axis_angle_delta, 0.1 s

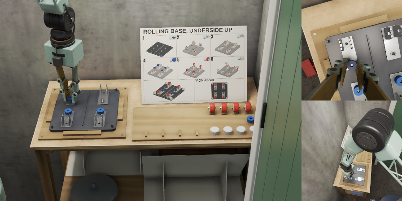R 656 -231 55, 0 0 -100, -38 -93 0, 24. Base. Camera -916 -568 1145, 81 1 -58, 0 -100 -2

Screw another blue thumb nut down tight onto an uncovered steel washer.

position: 0.0 0.0 0.0; rotation: 0.00 0.00 -1.00 20.5; gripper: 1.5
base: 0.0 0.0 0.0
